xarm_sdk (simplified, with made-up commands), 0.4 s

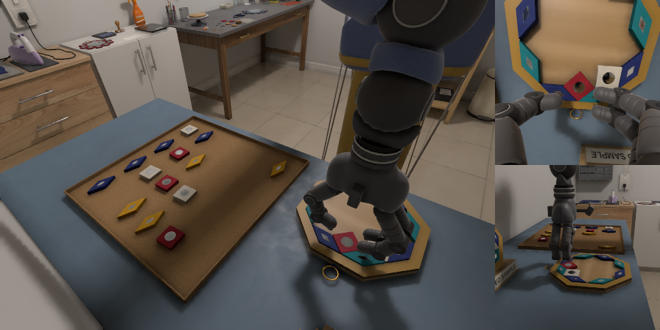R 779 -15 52, 0 -1 -100, 16 99 -1, 43, tips 0 -34 159, 15 32 160, -15 32 160. Camera 1104 -26 461, -67 -38 -64, -46 89 -5
arm.set_servo_cartesian([778.7, -15.3, 52.1, -179.7, 0.0, 170.5])
arm.set_gripper_position(239)
arm.move_thumb(0.0, -33.6, 158.6)
arm.move_index(15.2, 31.7, 160.1)
arm.move_middle(-15.2, 31.7, 160.1)

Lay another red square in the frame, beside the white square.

arm.set_servo_cartesian([814.1, -108.6, 53.7, -179.8, 0.0, 171.7])
arm.move_thumb(0.0, -33.8, 158.7)
arm.move_index(15.2, 31.2, 160.0)
arm.move_middle(-15.2, 31.2, 160.0)
